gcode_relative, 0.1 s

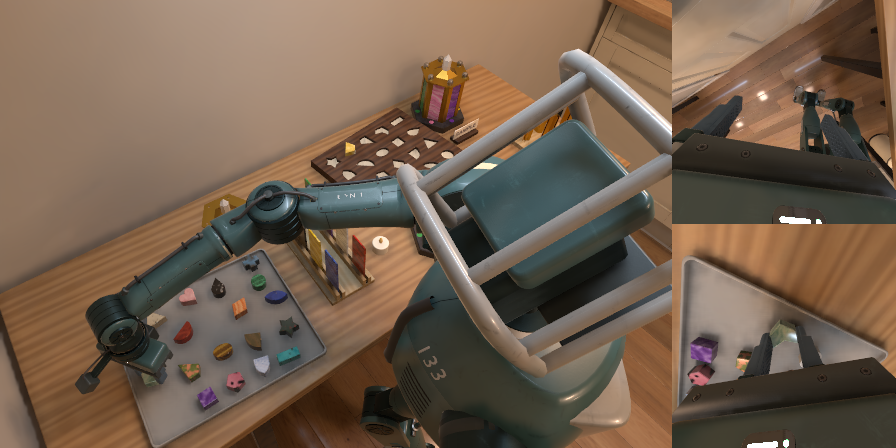R 583 -25 26, 1 0 -100, 97 -25 0, 34. L 311 362 233, 0 0 -100, 0 -100 0, 110. Base. Camera 208 295 922, 6 -62 -78, -99 -10 0

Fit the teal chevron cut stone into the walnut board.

T1 G91 G1 X-0.1 Y0.0 Z4.8 A0.0 B0.0 C0.0 S0.0
